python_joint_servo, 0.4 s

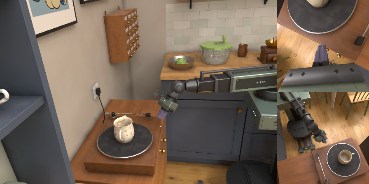R joints -16 58 68 15 -56 -25, 643 214 152, 48 36 -80, 60 -80 0, 0. Torso joints 553. Camera 515 1253 805, 21 -88 -43, -98 -19 -7
arm.servo_j([-0.283, 0.058, 0.068, 0.264, -0.974, -0.444])
arm.gripper.move(0.000)
torso.move(0.553)

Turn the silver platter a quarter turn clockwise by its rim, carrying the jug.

arm.servo_j([-0.282, 0.057, 0.067, 0.274, -0.959, -0.451])
torso.move(0.509)
